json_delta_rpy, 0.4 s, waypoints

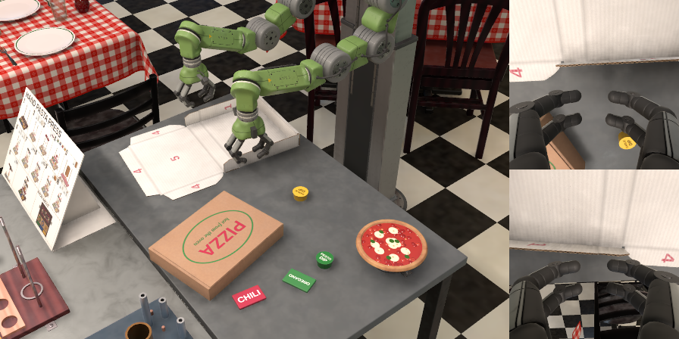R 548 -184 67, 0 0 -100, 100 -3 0, 34, tips 18 -25 131, 18 25 131, -18 25 131, -18 -25 130. L 592 190 77, 0 0 -100, -98 20 0, 34, tips 18 25 131, 18 -25 130, -18 -25 130, -18 24 130. Base. Camera 1422 1418 1241, -44 -64 -63, -81 59 -3

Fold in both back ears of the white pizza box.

{"right": {"position": {"x": -2.0, "y": -8.0, "z": -18.8}, "rotation": {"roll": 0.0, "pitch": -0.1, "yaw": 0.0}, "thumb": {"thumb_x": 0.0, "thumb_y": -0.7, "thumb_z": 0.1}, "index": {"index_x": 0.0, "index_y": 0.3, "index_z": 0.1}, "middle": {"middle_x": 0.0, "middle_y": 0.1, "middle_z": -0.1}, "ring": {"ring_x": 0.0, "ring_y": -0.3, "ring_z": -0.5}}, "left": {"position": {"x": 0.0, "y": -11.4, "z": -24.5}, "rotation": {"roll": 0.0, "pitch": -0.3, "yaw": -0.2}, "thumb": {"thumb_x": 0.0, "thumb_y": -0.1, "thumb_z": 0.0}, "index": {"index_x": 0.0, "index_y": 0.3, "index_z": 0.1}, "middle": {"middle_x": 0.0, "middle_y": 0.3, "middle_z": -0.2}, "ring": {"ring_x": 0.0, "ring_y": -0.3, "ring_z": 0.1}}, "base": {"forward": -0.6, "left": 0.0, "turn_left": 0.0}}
